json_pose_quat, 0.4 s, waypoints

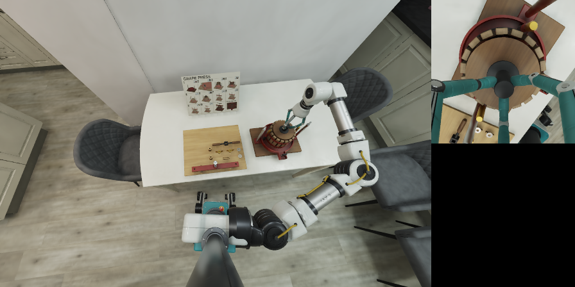R 596 -430 986, -1 0 -100, -99 -14 1, 21, tips 0 -16 198, 15 9 199, -14 9 198. Base. Camera 129 -9 1771, 39 2 -92, 4 -100 -1
{"arm": {"position": [0.596, -0.430, 0.986], "rotation": [0.004, 0.754, -0.657, -0.004], "gripper": 0.021, "thumb": [0.000, -0.016, 0.198], "index": [0.015, 0.009, 0.199], "middle": [-0.014, 0.009, 0.198]}, "base": [0.000, 0.000, 0.000]}

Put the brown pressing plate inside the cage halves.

{"arm": {"position": [0.595, -0.429, 0.930], "rotation": [-0.001, 0.755, -0.656, 0.002], "gripper": 0.031, "thumb": [0.000, 0.011, 0.187], "index": [-0.025, -0.014, 0.177], "middle": [0.024, -0.011, 0.177]}, "base": [0.000, -0.001, 0.000]}
